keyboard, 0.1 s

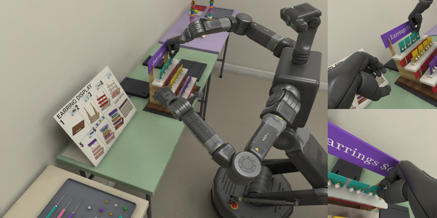R 46 736 1309, -14 99 3, -82 -13 56, 0, tips 15 39 124, 17 51 125, 6 45 63, -10 43 56, -22 42 51. L 15 753 931, -5 82 57, 54 50 -68, 30, tips 15 -25 125, 21 -70 126, 4 -69 125, -13 -70 121, -28 -72 109. Base. Camera 977, 0 66 75, 100 0 0

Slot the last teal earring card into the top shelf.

R> f1
